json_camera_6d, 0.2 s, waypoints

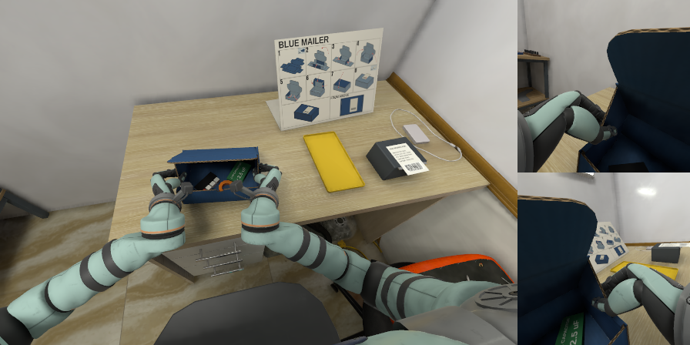R -1 -9 582, -45 -30 84, 82 -51 25, 0, tips 14 32 104, 20 47 107, 4 43 105. L -215 3 565, 29 -33 90, 90 42 -13, 4, tips 14 -29 105, 17 -48 107, 3 -44 105. Base. Head -12 47. Camera 573, 3 -57 -82
{"right": {"position": [-0.001, -0.009, 0.582], "rotation": [-0.357, -0.803, -0.477, 0.819, -0.515, 0.253], "gripper": 0.000, "thumb": [0.014, 0.032, 0.104], "index": [0.020, 0.047, 0.107], "middle": [0.004, 0.043, 0.105]}, "left": {"position": [-0.215, 0.003, 0.565], "rotation": [0.333, -0.845, -0.419, 0.898, 0.420, -0.134], "gripper": 0.004, "thumb": [0.014, -0.029, 0.105], "index": [0.017, -0.048, 0.107], "middle": [0.003, -0.044, 0.105]}, "base": [0.000, 0.000, 0.000], "head": [-0.209, 0.819]}

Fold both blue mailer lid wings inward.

{"right": {"position": [-0.003, -0.008, 0.584], "rotation": [-0.364, -0.804, -0.471, 0.809, -0.523, 0.268], "gripper": 0.000, "thumb": [0.011, 0.048, 0.098], "index": [0.017, 0.028, 0.099], "middle": [0.004, 0.038, 0.102]}, "left": {"position": [-0.210, 0.005, 0.565], "rotation": [0.334, -0.845, -0.417, 0.894, 0.425, -0.145], "gripper": 0.011, "thumb": [0.013, -0.025, 0.104], "index": [0.017, -0.057, 0.107], "middle": [0.003, -0.051, 0.105]}, "base": [0.000, 0.000, 0.000], "head": [-0.208, 0.819]}
